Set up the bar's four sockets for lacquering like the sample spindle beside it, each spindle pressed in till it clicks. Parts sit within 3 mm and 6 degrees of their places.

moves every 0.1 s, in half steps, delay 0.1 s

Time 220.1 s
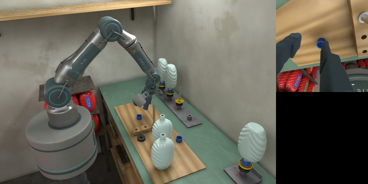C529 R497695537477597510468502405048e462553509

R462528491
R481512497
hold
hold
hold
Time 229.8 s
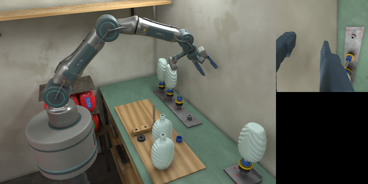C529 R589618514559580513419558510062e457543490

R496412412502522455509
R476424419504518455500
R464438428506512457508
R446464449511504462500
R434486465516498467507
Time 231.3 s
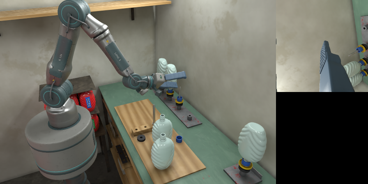C529 R539632495586530541451568554090e436529474

R427594498533496520500
R427594496535498521500
R428594492538500523500
R429592486540502525500
R432592477542506524500
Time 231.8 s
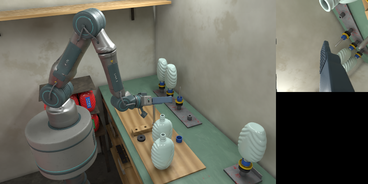C529 R522654494580531551441540570090e454542463

R435590469544510522500
R441584458541512520500
R446576449539514517500
R456554450530512512500
R466530458517508508500
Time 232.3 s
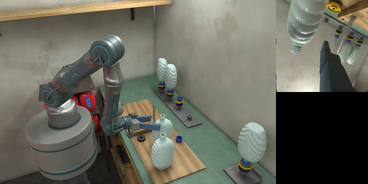C529 R506677482581525553445498584090e468567439

R481510477
hold
R498498500500500500500
hold
hold
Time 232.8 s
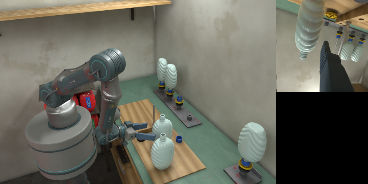C529 R504678479581525553447494584090e466569435

R498482500498500498500
R500464502497500494500
R502460502495498491500
R504470501494498489500
R502496500
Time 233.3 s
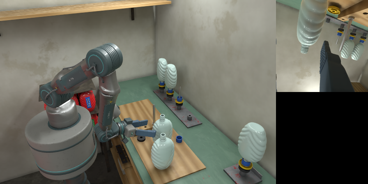C529 R505672479582522553446500584090e464564437

R496526501500500500500
R488560500503502508500
R484580500505502509500
R484574502505502507500
R486556502503500504500
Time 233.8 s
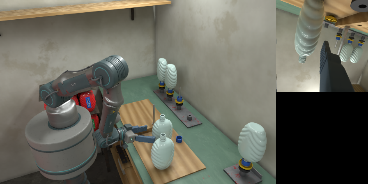C529 R503687479582524553447495584090e470579431

R490530501
R494512501
hold
hold
hold
hold
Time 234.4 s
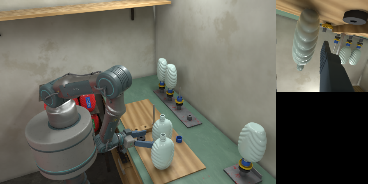C529 R502691479581524553447495584090e472584430

hold
R496496503
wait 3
R498496500
R498486500e500488500
R498470500e500472500
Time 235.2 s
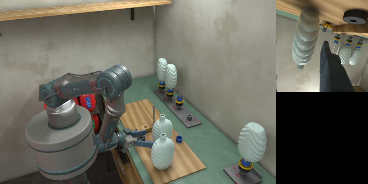C529 R502690479581524553447495584090e472583430

R498454500e500456502
R498444502e498446502
R498442502e497444505
R496450503e498450502
R496458501e500460500
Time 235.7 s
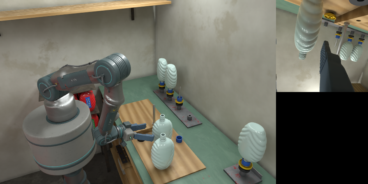C529 R502677479581525553447495584090e471570430

R498460500e502462500
R498458500e502460500
R498456502e502458500
R496456501e502458500
R496462501e504466497
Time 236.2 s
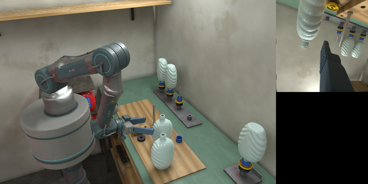C529 R502667479581524553447495584090e471560430

R496476501e506480497
hold
hold
hold
hold
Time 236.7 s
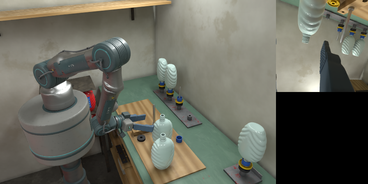C529 R502664479581524553447495584090e472557430

hold
R494510503
R490526503
R484542504
R482548505
R482542505
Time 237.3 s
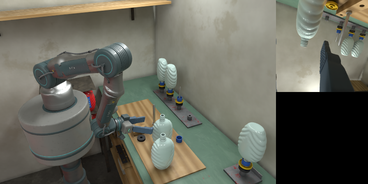C529 R500670479581524553447495584090e474567427

R486530504
R492514503
R496504503
hold
hold
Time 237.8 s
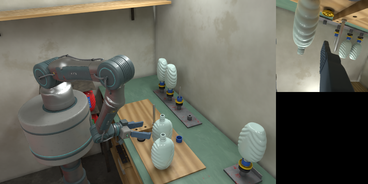C529 R498676480581524553447495584090e475573426

R513500504500502502500
R527506508
R547512518
R558514522
R564514527
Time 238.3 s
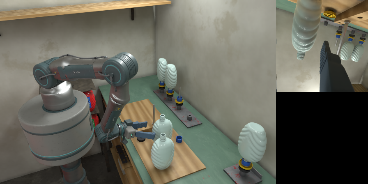C529 R507679483581525552447494585090e480573435

R562514525
R549512521
R538510515
R526506512
R520502509498500500460
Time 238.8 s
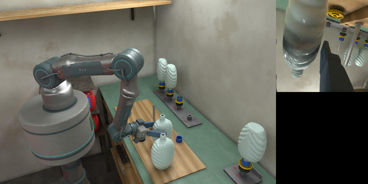C529 R520683488581525552447494585090e485573447

R510500503498500500460
R506498497500500498460
R500500498500500500460
R500500498500500500490
R500500500498500500490
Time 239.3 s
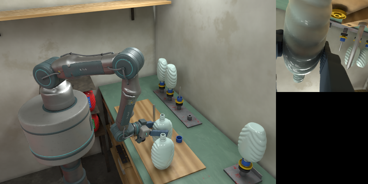C529 R522683488581525553447494585076e485573447

R500500500498502498490
hold
hold
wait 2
R498480500
R498460502496498499500
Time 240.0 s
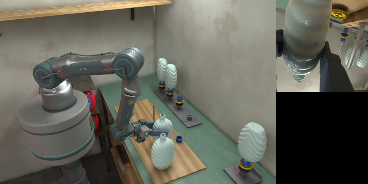C529 R522683488582525552448494585076e485572448

R500450514485490496500
R502454528473482492500
R510466541460474486500
R515476548453466480500
R521482551448464473500
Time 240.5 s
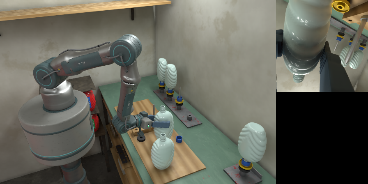C529 R524674494576532557436516576076e483557455

R527484549447464469500
R533484548449464465500
R537482545452462462500
R539480547456464458500
R543478546457466456500
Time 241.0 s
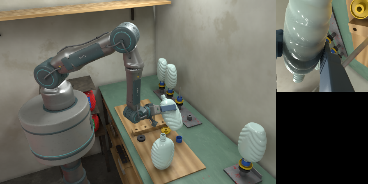C529 R533671506565539565429562534076e482551466

R545478548459466451500
R547474548460468449500
R549474548462470449500
R549470550466470446500
R552466551468470444500
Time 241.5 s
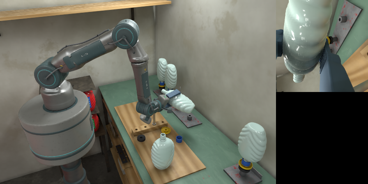C529 R547665520561534572465593485076e483550474

R550464552469472442500
R550462553473472439500
R546460556475474439500
R546458556479476438500
R544454556481478436500
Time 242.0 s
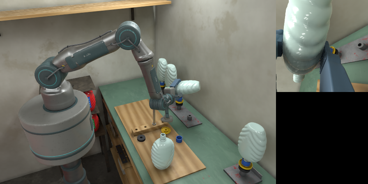C529 R559658532556523579517591461076e485555481

R538454557484478434500
R534452558486478433500
R531452558491480435500
R527448559495482434500
R519450560498484432500
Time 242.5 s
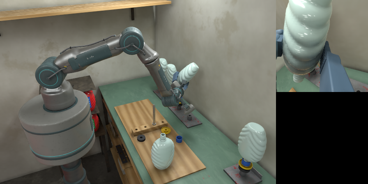C529 R570647547547503588571558460076e489564487

R514452557503484433500
R508460553505486439500
R505470550509488446500
R502488542509492462500
R503504532507496479500
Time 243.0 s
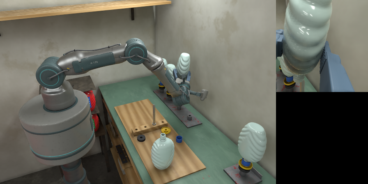C529 R573638561528479594596510473076e492581493

R502504516503500492500
R499498504502500498500
hold
R496496501
R496498503501500504500
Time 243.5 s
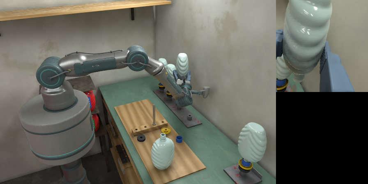C529 R574639564526475593597504474076e492585494

R492506503503500504500
R488516502505500503500
R490524501505500503500
R494526501
R496524503500500502500
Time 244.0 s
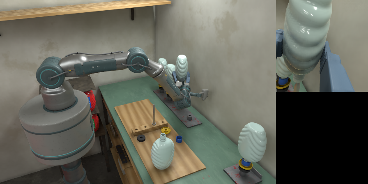C529 R573644564526474593596507475076e492590495

R496528501
R496538501
R496554501
R496558499
R496552499
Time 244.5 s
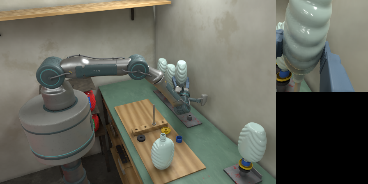C529 R573655565526474593596507475076e492602495

R496542499
R496530499
R496512499
hold
R496494501
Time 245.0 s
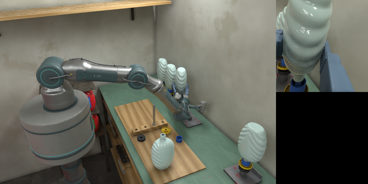C529 R573664565527474593596507474076e491610495

hold
hold
R498496498
R500498498
R500502500
R498506500
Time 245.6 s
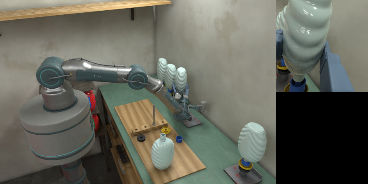C529 R573664565526474593596507475076e491612495

R498508500
R498506498
R498506498
R496506499
R496508499
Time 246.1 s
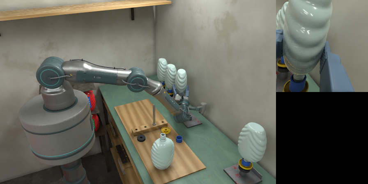C529 R573667565527474593596507474076e490616494

R498506500
R498506500
R496506499
R496502499
hold
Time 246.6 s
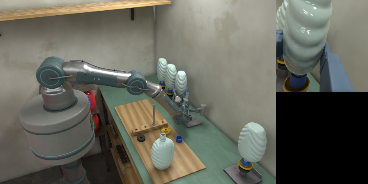C529 R573670565527474593596507474076e489619494

hold
R498498498500500498510
R498498498500500498507
hold
R496498501
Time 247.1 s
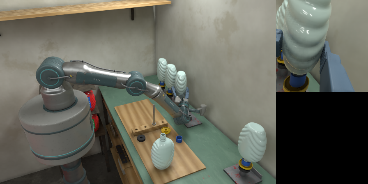C529 R573670564527474593596507474083e489620494

R496498501
R499496496
R500494486
R496490474
R494484458
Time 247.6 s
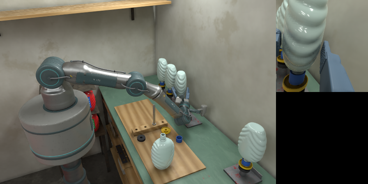C529 R574670562527474593596507474083e489619493

R494478440
R492474428
R491472424
R496474432497502507500
R508474440495508519500
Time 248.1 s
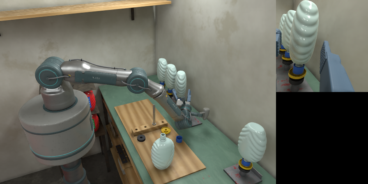C529 R573665544528475593596509473083e492608482

R522474452491518534500
R531476463486526546500
R535478473483532553500
R533482477482536555500
R529484478482538555500
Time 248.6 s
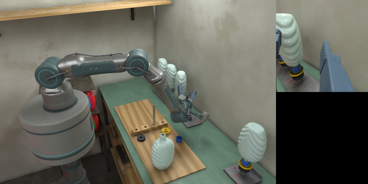C529 R581660534555502584576539449083e492578480

R525484476484540555500
R518482473486542555497
R510478474485544553500
R502472473489548550500
R494468475491550548500
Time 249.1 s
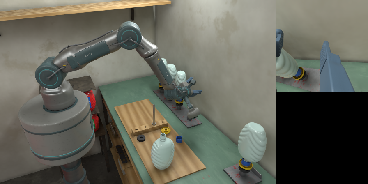C529 R586655527572541555527557423080e483550487

R489464477495552547500
R483458482496554545500
R476454489500554544496
R469450498502556542500
R463448509504556542500
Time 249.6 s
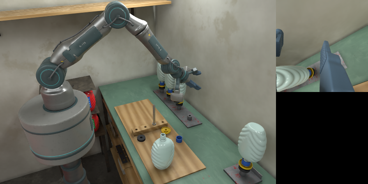C529 R582644522568571520464555424079e470531496

R455452525508556541500
R451454539510556541500
R447456552510556541500
R443458567510554543500
R441462581512550543500
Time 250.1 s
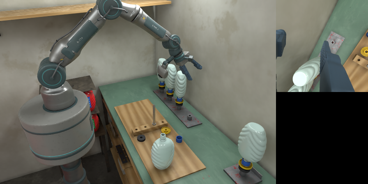C529 R569633532542591498416537460076e463526506

R441468595512546545500
R444476603512542543500
R452492602512536539500
R463508594509528533500
R476522574507520523500
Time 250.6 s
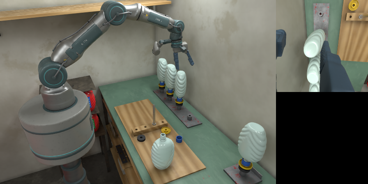C529 R556629557506600498400506497076e469539518

R487530550506510511500
R493526525503504506500
hold
R500502500
R497498496502500498500
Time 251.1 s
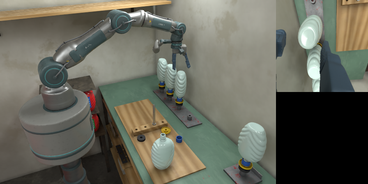C529 R555634564500600499400500503076e472546522

hold
hold
R500498498
R502506500500502500500
R502520500500504502500
